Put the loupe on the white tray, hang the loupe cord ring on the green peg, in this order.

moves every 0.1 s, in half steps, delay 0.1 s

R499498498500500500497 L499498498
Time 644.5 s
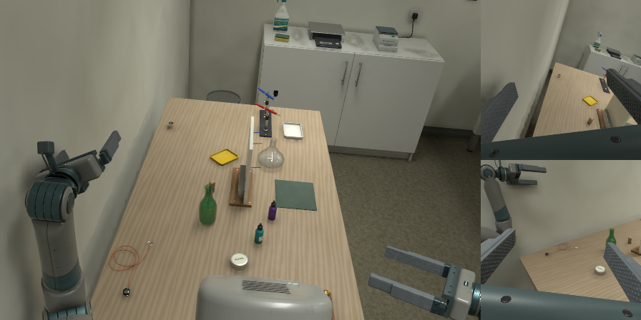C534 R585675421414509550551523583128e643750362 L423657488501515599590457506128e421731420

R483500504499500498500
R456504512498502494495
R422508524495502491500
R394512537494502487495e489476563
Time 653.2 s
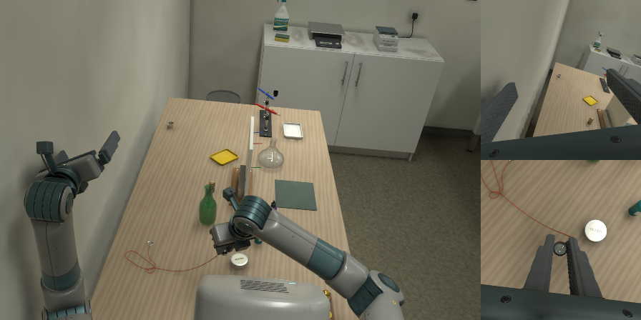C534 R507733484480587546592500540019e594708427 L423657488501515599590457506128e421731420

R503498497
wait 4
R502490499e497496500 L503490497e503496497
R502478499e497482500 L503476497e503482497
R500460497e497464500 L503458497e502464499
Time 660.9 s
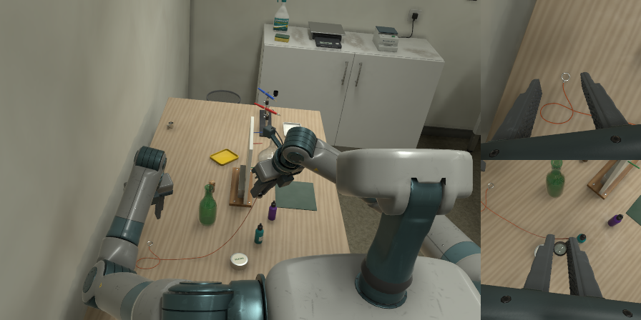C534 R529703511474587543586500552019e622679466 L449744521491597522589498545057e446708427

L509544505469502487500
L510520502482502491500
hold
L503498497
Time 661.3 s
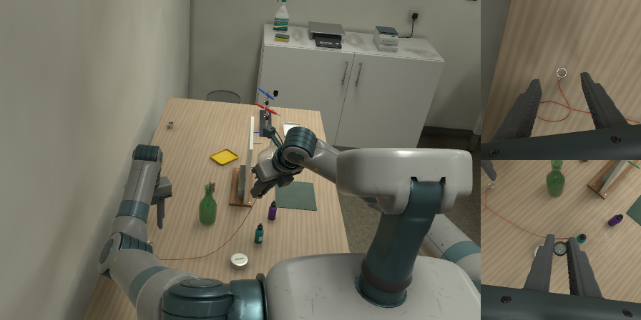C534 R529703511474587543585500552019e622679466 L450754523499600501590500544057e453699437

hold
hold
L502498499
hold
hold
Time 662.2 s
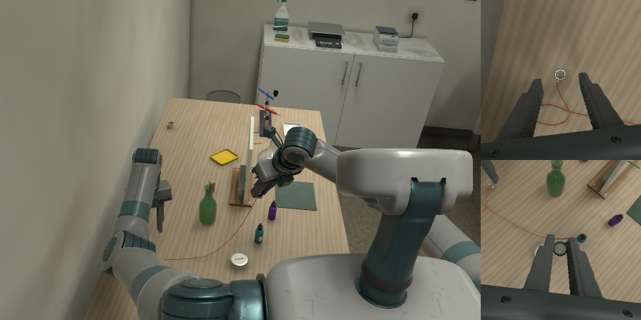C534 R529703511474587543585500552019e622679466 L450759523500600500590500544047e454699438

L503556497501500502495
L503542497
L502524496500500500495
hold
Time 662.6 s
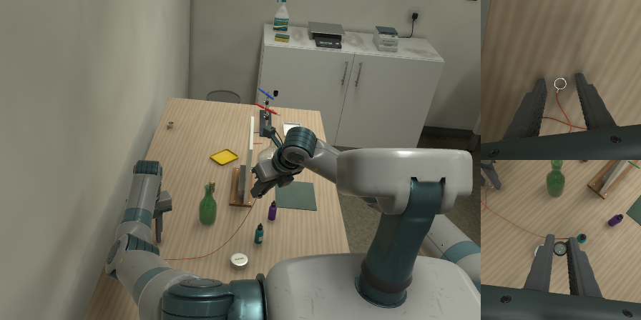C534 R529703511474587543585500552019e622679466 L450769523500600500590500544037e456701438

L502502496500500500495
hold
L503502497500500500496
hold
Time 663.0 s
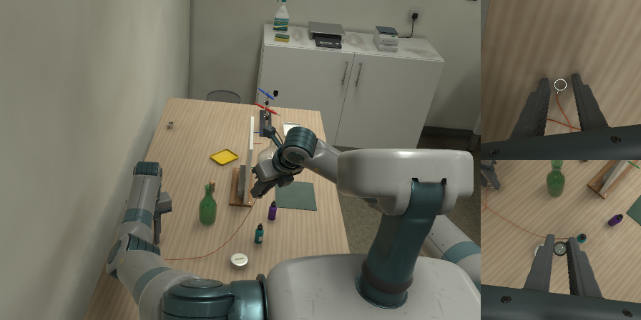C534 R529703511474587543585500552019e622679466 L450769523500600500590500544028e456701438

L502502496500500500495
hold
L500502497500500500495
hold
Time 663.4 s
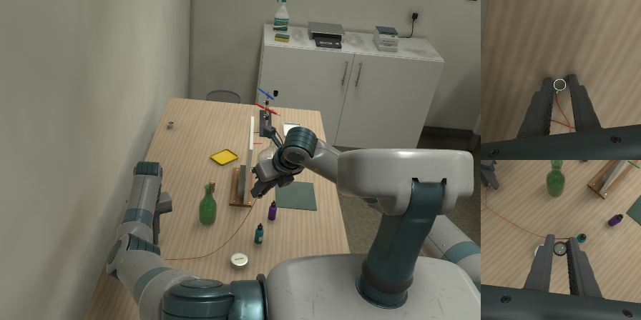C534 R529703511474587543585500552019e622679466 L451769523500600500590500544018e456701438

L502502496500500500495
hold
hold
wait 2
R527490499500502500500 L506474498506504501500
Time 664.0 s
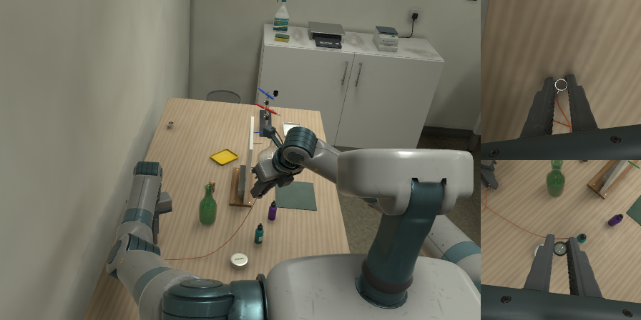C534 R529703511474587543585500552019e622679466 L451769523500600500590500544018e456701438

R557482500500506500500 L510444500514510501500
R592470500501508502500 L516404500524518504500
R617462498501510502500 L523376500529526505500
R630458498501512502500 L529362497532528505500e428486465
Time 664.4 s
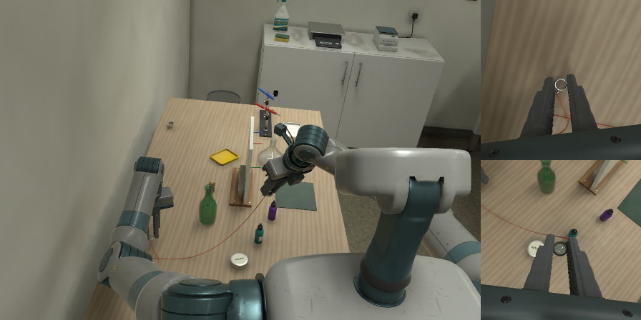C534 R538700511475586544587500549019e628678466 L452760524499600509593498538018e452704434

R636460500500512500500 L534356498532530505500e421466472
R638458502502512499500 L542358497532532505500e416450475
R638458502502512499500e616460475 L549360497532532502500e432454480
R639458500502514499500e619452468 L556360493532532502500e452464485
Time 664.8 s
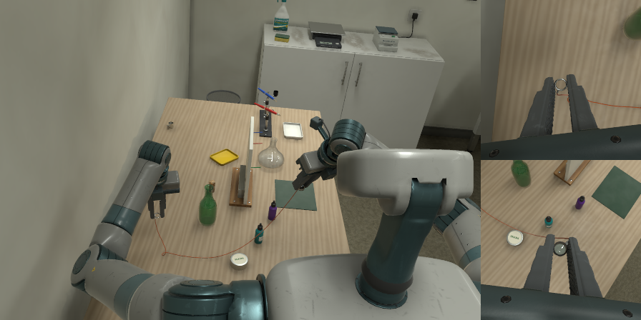C534 R560693512478586546590500543019e645676463 L457737524498596528598496521018e440701427

R639458500500514500500 L562362491534532504500e470474491
R639458500500514500500 L569364490534532504500e471468495
R639458500501512502500 L574370489534532504500e468458498
R638458502501512502500 L574382489531530503500
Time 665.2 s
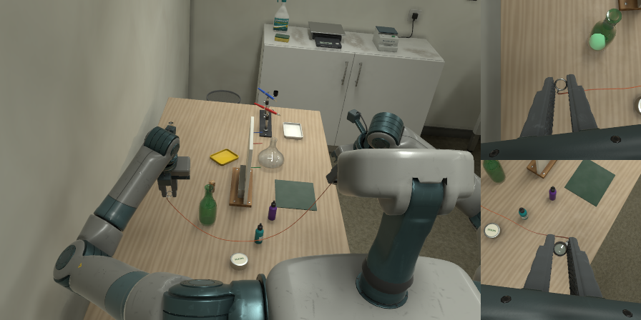C534 R582687512481585548593500536019e664669458 L467715523502589546600496502018e432696425

R635458501501512502500 L570396487528526503500
R625462499500512500500 L561418489523522502500
R612464499502512499500 L549436491517516502500
R591470498502510499500 L531462493511510501500
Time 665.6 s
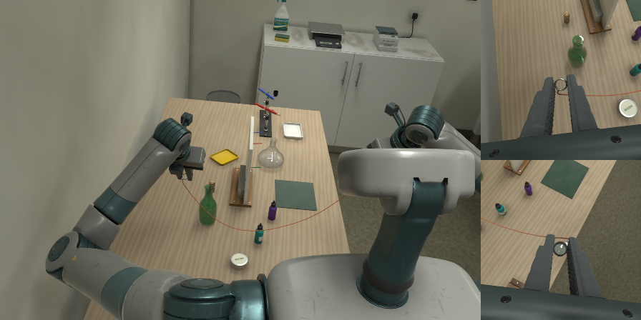C534 R604680513484585550595501530019e680666449 L478699521508581558599499488018e429690425

R568478499
R543486499
R522492498500502500500
hold
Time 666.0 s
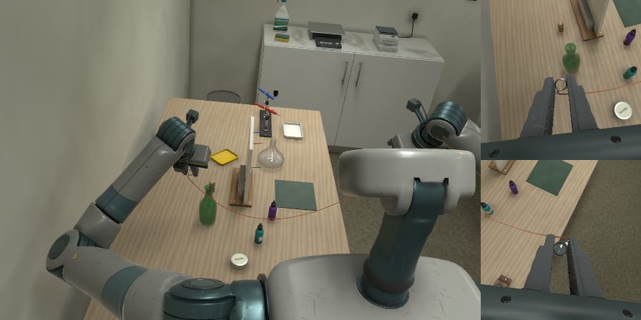C534 R615677513486585551596500527019e688663443 L481696521509579561599500484018e429689426

hold
hold
hold
hold
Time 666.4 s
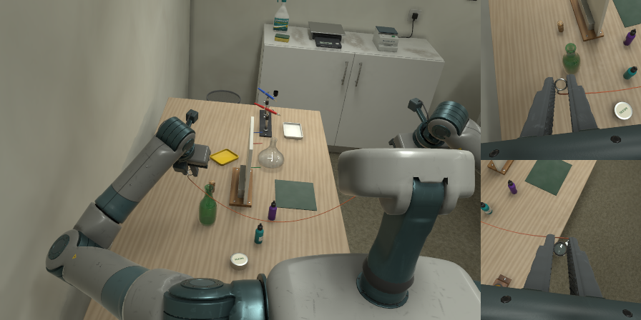C534 R616677513486585551596500526019e688663442 L481696521509579561599500484018e429689426

R499498498 L499496496
R497498497
L499494496
R497498497
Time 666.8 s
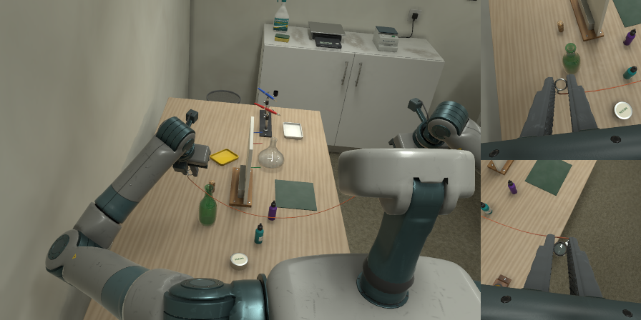C534 R615677513486585551596500526019e688663442 L481696521509579561599500484018e429689426

hold
L500498497
hold
hold
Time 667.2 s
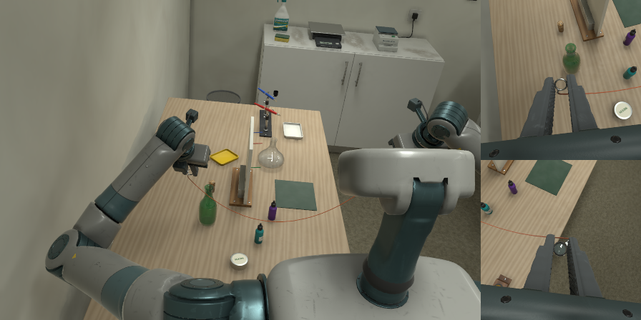C534 R615677513486585551596500526019e688663443 L481695521509579561599500484018e429689426

hold
hold
hold
hold
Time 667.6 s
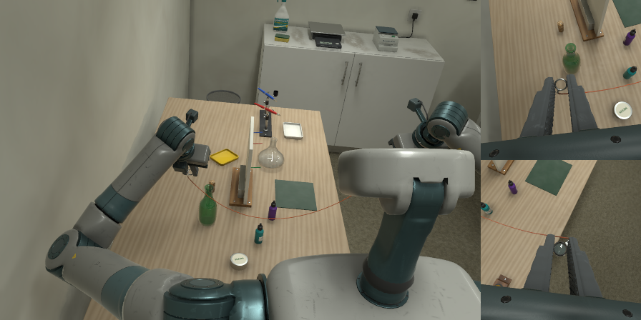C534 R615677513486585551596500526019e688663443 L481695521509579561599500484018e429689426

hold
hold
B500499501
B499495503
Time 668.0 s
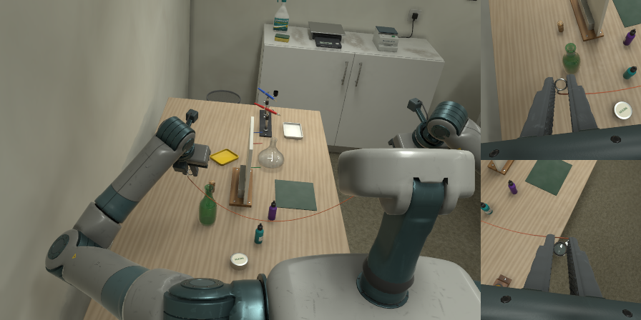C534 R615677513486585551596500526019e688663443 L481695521509579561599500484018e429689426

B497487508
B494477514
B492468520
B491460525
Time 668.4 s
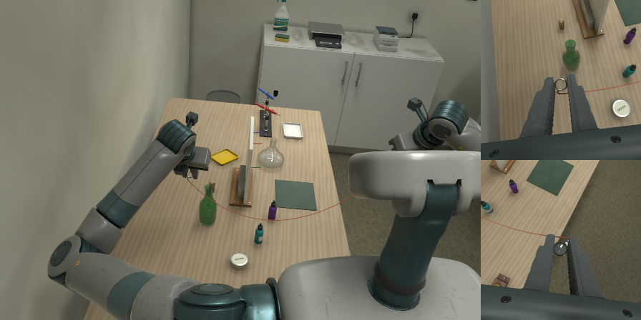C534 R616677514485585551596500529019e691663445 L482696517508579561599500488018e432689422

B490453530
B489447534
B488442537
B487438539
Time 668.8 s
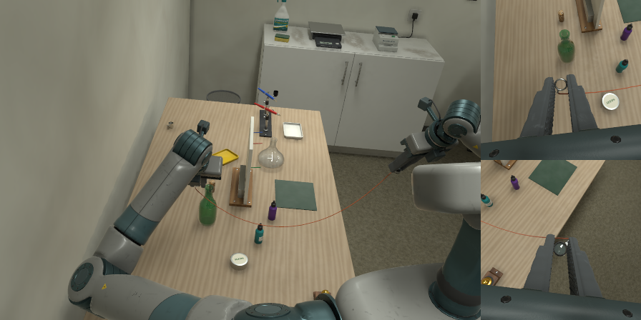C534 R622677516480585549592500538019e702663454 L488695506502579562600500497018e446689408

B486435541
B486433543
B486433543
B486434542
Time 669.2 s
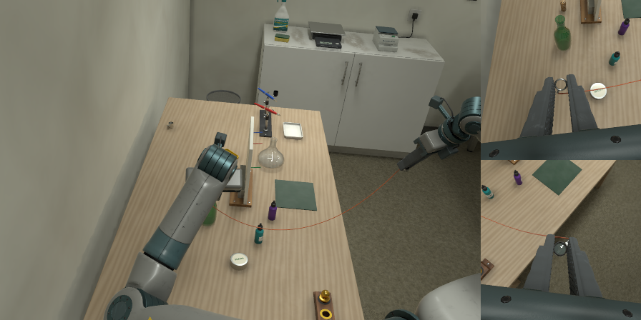C534 R629677519473585546587500550019e716663468 L497695493494579561600500510018e468689390

B486435541
B487438539
B488444536
B489450533
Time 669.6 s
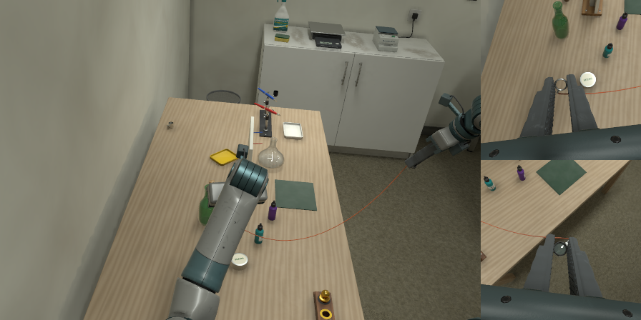C534 R635677524468585542580500560019e727663483 L508695481486579560598500522018e491689375

B490456529
B492463523
B493471518
B495480513
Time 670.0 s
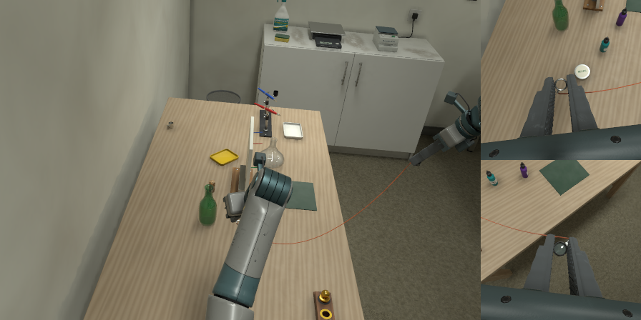C534 R639677527465585539575500566019e734663495 L515695474481579559595500530018e509689366

B497489507
B500496503
B501496502
B503492503
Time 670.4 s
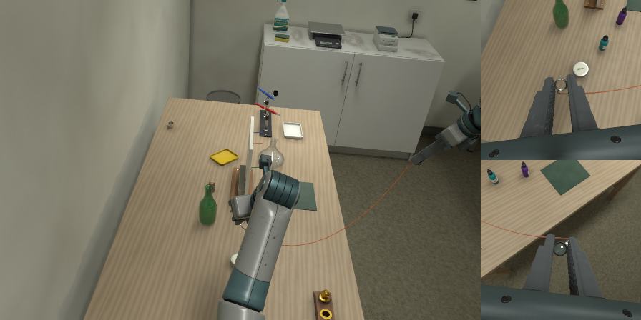C534 R639677528464585539573500568019e736663499 L517695472480579558595500532018e514689364

B504488505
B506483507
B508478509
B509474512
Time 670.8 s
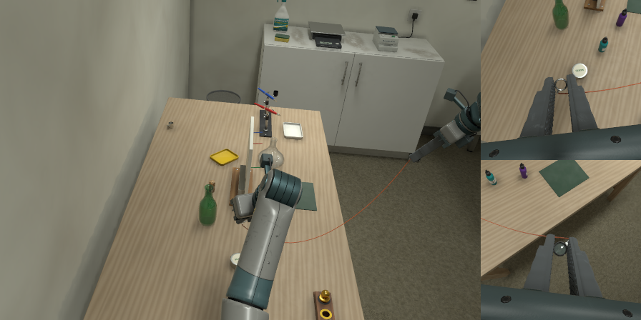C534 R640677532463585538572500569019e737663504 L518695475479579558594500533018e517689366

B510470514
B512466515
B514462516
B515458518
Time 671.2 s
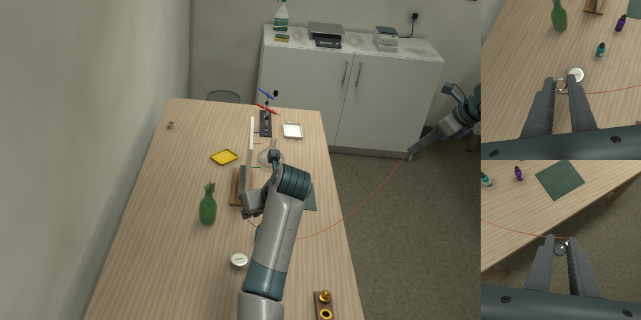C534 R641677542462585537569500572019e740663517 L522695479477579557593500537018e525689371

B516455520
B517452521
B518448523
B519445524
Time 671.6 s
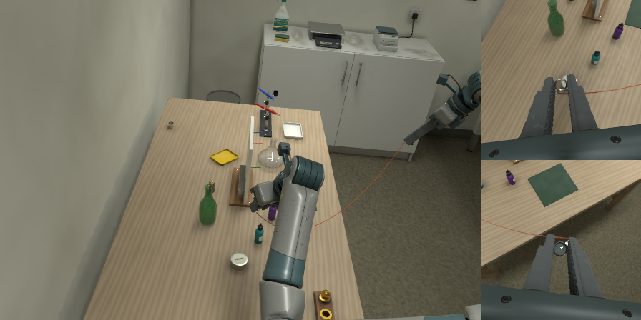C534 R643677557459585534565500576019e742663537 L528695487474579556590500543018e537689379

B521443525
B522441526
B523438528
B523436529
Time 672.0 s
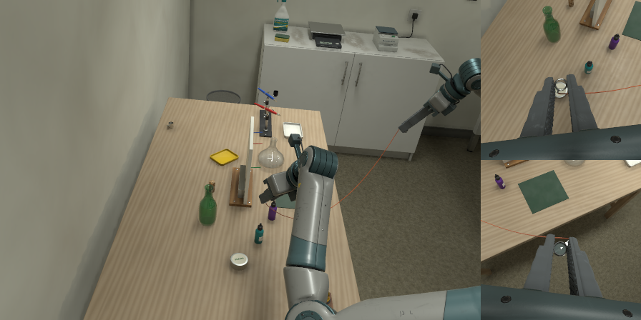C534 R643677579457585530557500582019e744663571 L535695499469579553586500551018e555689393

B524434529
B524433529
B525432530
B525431531
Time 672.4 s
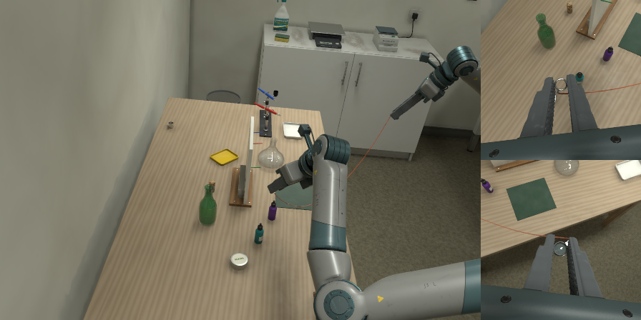C534 R642677597454585527551500586019e743663594 L540695510464579550582500558018e567689403

B526430531
B526430531
B526430531
B525430531
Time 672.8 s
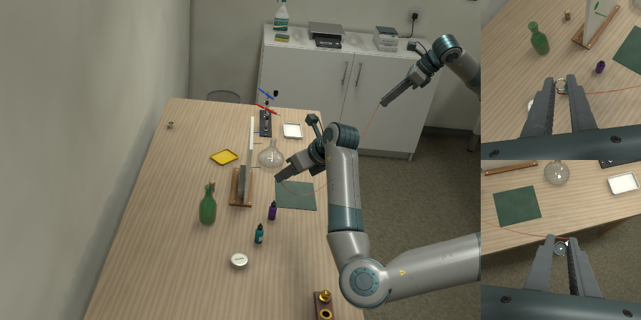C534 R638677620452585522542500591019e740663626 L545695523460579547576500565018e582689419

B525430531
B525431530
B525433530
B524435529
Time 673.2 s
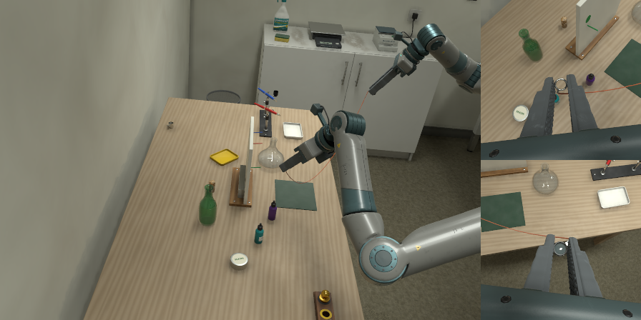C534 R633677642450585518534500594019e733663657 L549695537456579543569500572018e595689437

B524436528
B523437528
B522440527
B521442526
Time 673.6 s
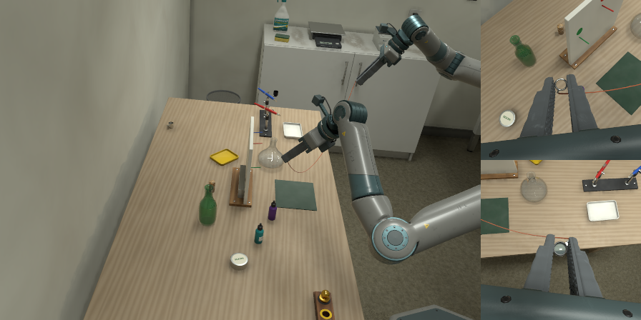C534 R625677662449585513525500597019e724663686 L551695549452579539563500578018e606689454

B520445524
B518448523
B517451521
B516454520
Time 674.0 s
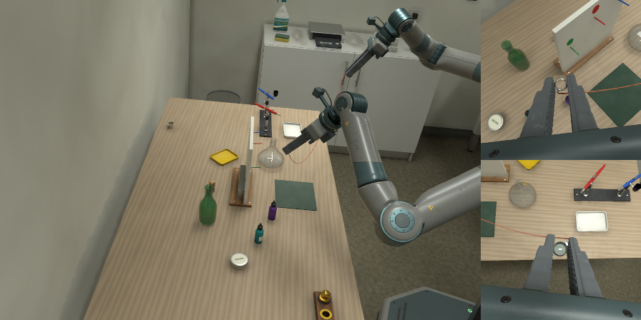C534 R618677678448585509518500598019e714663710 L553695560449579535557500582018e614689470

B515458519
B514462517
B512465515
B511469514
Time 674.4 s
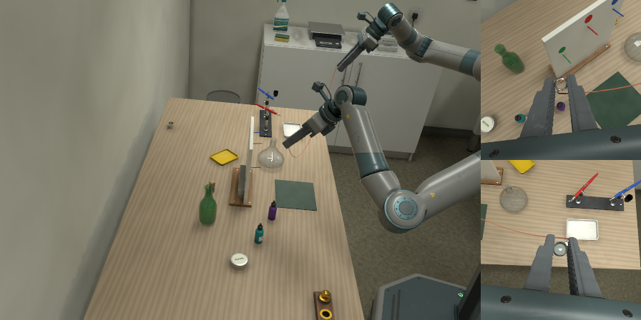C534 R612677690447585506513500599019e706663727 L553695569448579532553500585018e620689482

B509473512
B508478510
B506482508
B505487506
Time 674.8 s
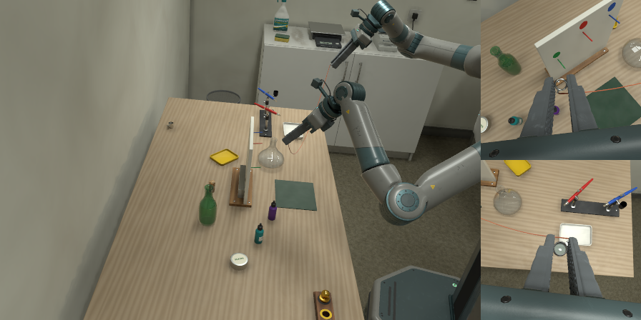C534 R608677697447585505509501600019e700663739 L553695574446579530549500587018e623689490

B503491504
B502495502
hold
hold
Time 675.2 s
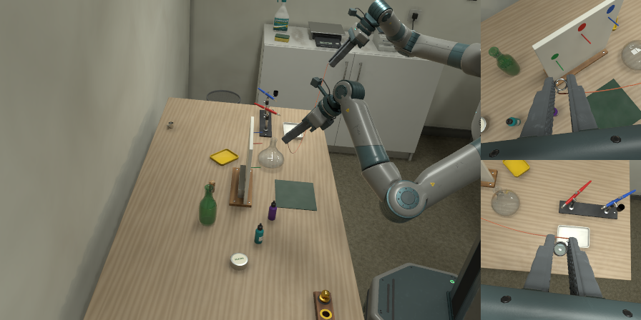C534 R606677699447585504508500600019e698663743 L553695575446579530549500587018e624689493

hold
hold
hold
hold
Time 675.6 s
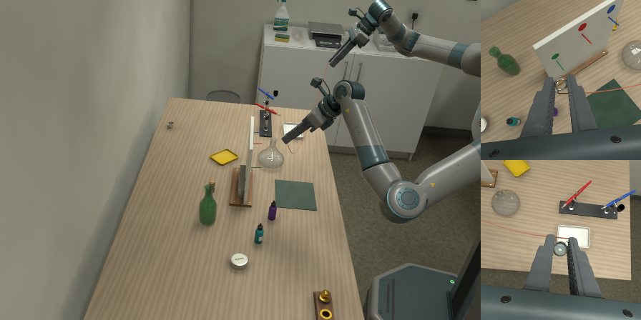C534 R606677698447585504508500600019e697663743 L553695575446579530549500587018e624689493

hold
hold
hold
hold
hold
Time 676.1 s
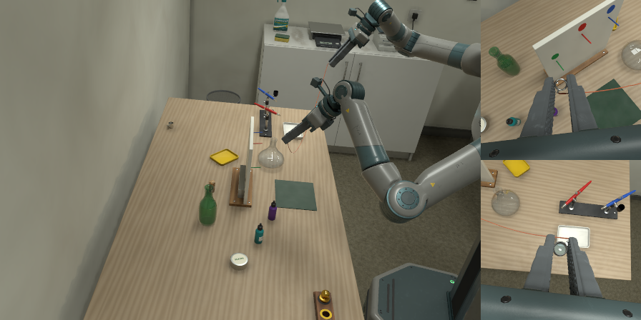C534 R606677698447585504508500600019e698663743 L553695575446579530549500587018e624689493

R495520504500502500500
R486546511500506500500
R477580519500510500500
R468600524501512502500
R463614527501512502500
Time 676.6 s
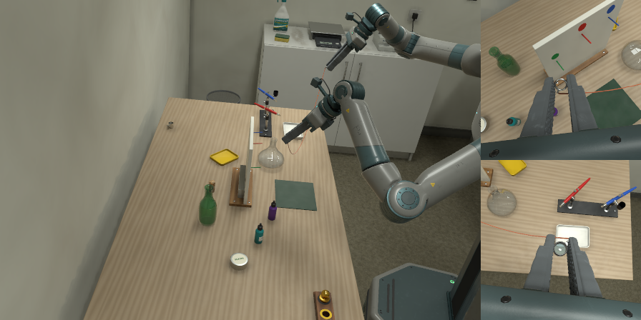C534 R604683700448585505511500599019e698666742 L553695575446579530549500587018e624689493

R461620529501514502500 L503502500500498500500
R461622529501514502500 L510524510499492498500
R461622529501514502500 L519552521499484496500
R461622529501514502500 L524586532499472498500
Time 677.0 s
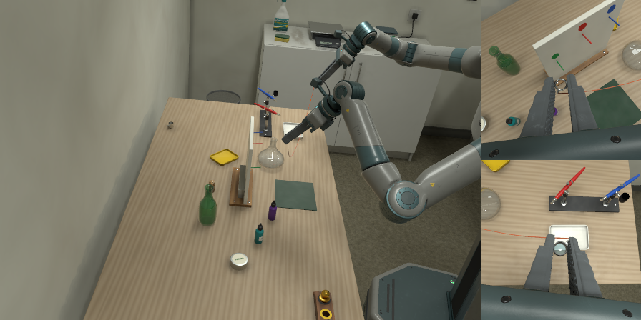C534 R597703705448585510518500598019e700676740 L553696575446579529547500588018e624690494

R461622531501514502500 L520608540499464506500
R463622530501514502500 L503618539502456519500e534590555
R461622529501514502500 L486614534506454533500e547600552
R461620529501514502500 L472596523510458544500e555598543
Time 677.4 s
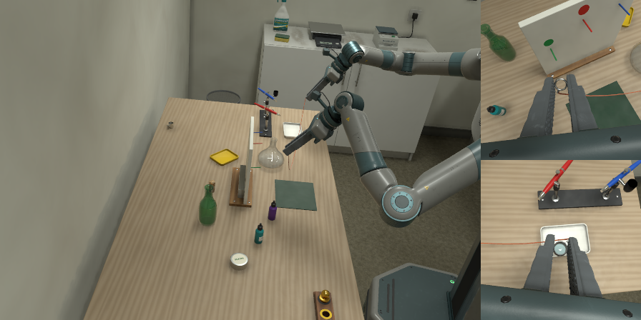C534 R591723710449585514526500597019e699685737 L555712581440578518531501595018e627699500

R460620527501514502500 L466572512509464549500
R463610527501514502500 L468546505507474543500
R466598525500512503500 L476528502505482535500
R474576521500510503500 L484512500503490523500
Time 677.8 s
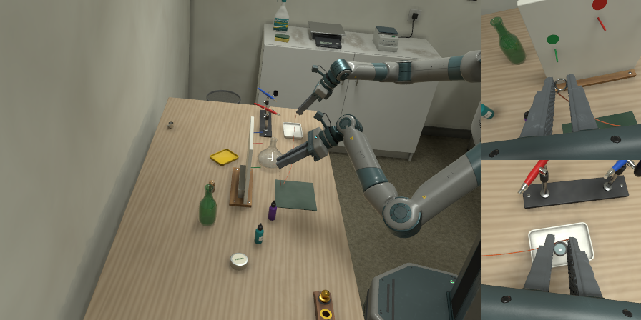C534 R584743714451585518534500594019e697693731 L550726584421561506509501600018e635714506

R480556514
R489532506501504502500
hold
hold
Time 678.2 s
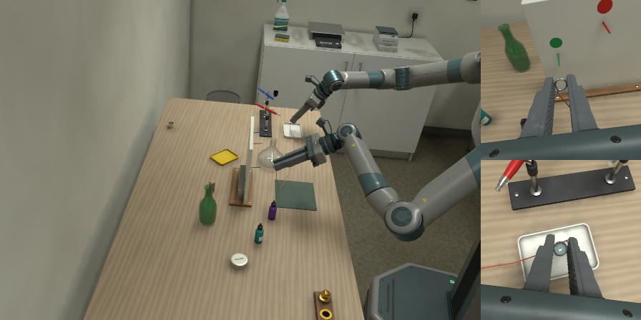C534 R580755717451585520538500593019e695698727 L548728585415553504504500600018e638717507

hold
hold
R505514503
R509532505
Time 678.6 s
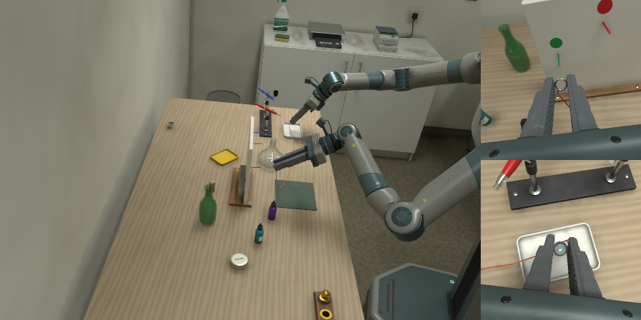C534 R580755717451585520538500592019e695698727 L548728585415553504504500600018e638717507

R511546507
R509546505
R508540504
R507530502
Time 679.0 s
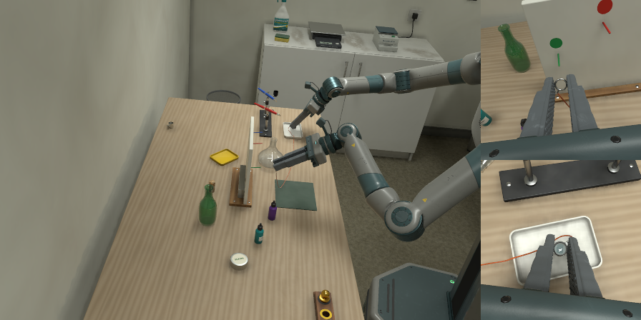C534 R581764719451585520538500592019e697701726 L548728585415553504504500600018e638717507

R504516499
R502506499500500500512
hold
hold
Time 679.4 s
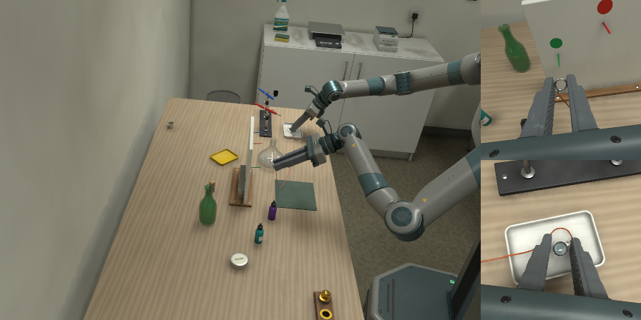C534 R582766719451585520538500592031e698702726 L548728585415553504504500600018e638717507

R502498499
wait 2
R507476497500500500503
R513452494500500500508
R524426491
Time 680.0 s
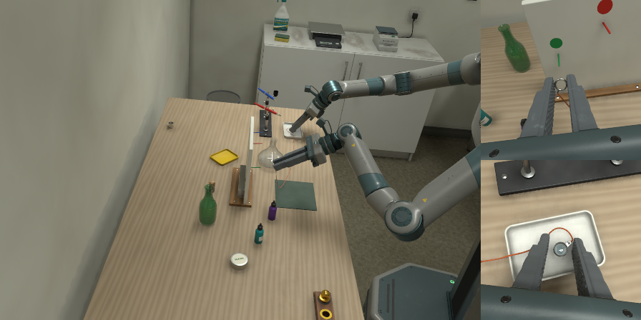C534 R582766719451585520538500592034e698702726 L548728585415553504504500600018e638717507

R536412487500500500505e512466531
R548404479e521464535
R560406475500500500504e526464535 L499498498
R564416471 L480504498
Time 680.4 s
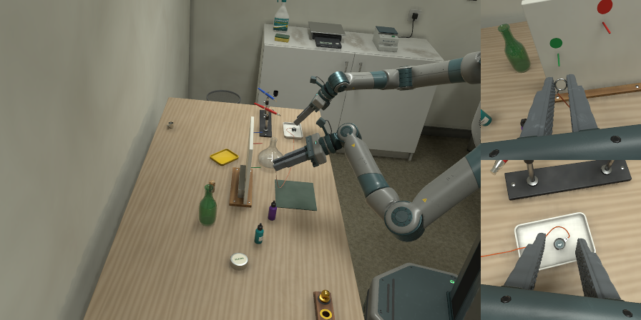C534 R586753717451584520538500592044e701697731 L548728585415553504504500600018e638717507

R562426475 L463508499
R552444478 L449512500
R537458483 L446510500
R524476488 L452508501
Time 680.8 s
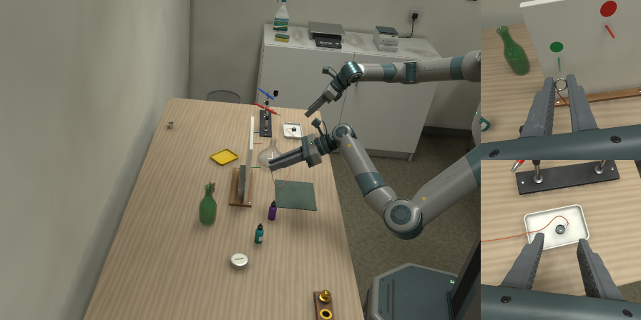C534 R596740713450584521538500593048e706693736 L543729585415553503504500600018e636716509

R513486494499500498503 L459504500
L464504501
L469504500
R502498499 L472504500
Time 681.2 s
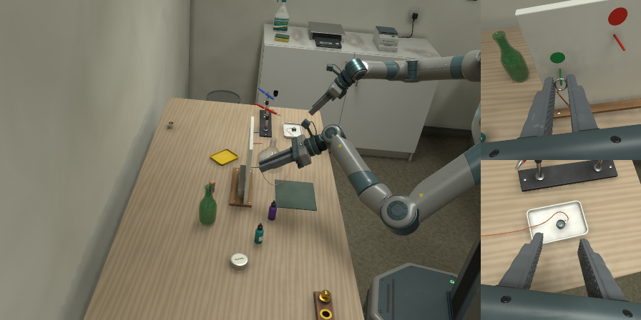C534 R599737712451585520538500592051e707692737 L535731585415553503504500600018e634714511

L476506499
L484504500
hold
hold
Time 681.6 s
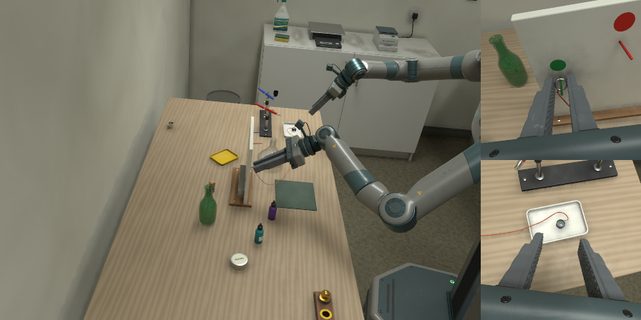C534 R599737712451585520538500592051e707692737 L531732585415553503504500600018e633713512

hold
L502498499502500499512
hold
hold
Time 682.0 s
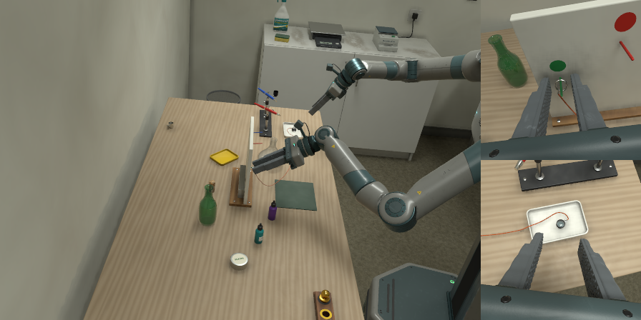C534 R599737712451585520538500592051e707692737 L530732585415553504504500600030e633713512

hold
L506498498500500500505
L526496497
L550494495500500500506
